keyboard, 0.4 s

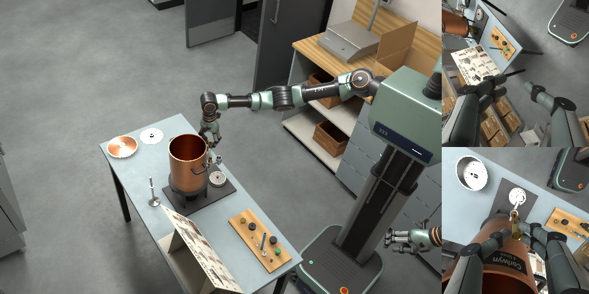R -9 1261 1213, 3 100 -4, 87 -5 -50, 13, tips 0 -17 145, 12 13 147, -12 14 147. L 624 1154 640, -52 82 24, 79 57 -23, 28, tips 0 23 145, 12 -22 147, -12 -22 146. Base. Camera 2363, 2 73 69, 100 -3 0

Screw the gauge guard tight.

R> i1 e33 l1 x13 thumb 0 2 -1 index 0 -1 0 middle 0 -2 -1
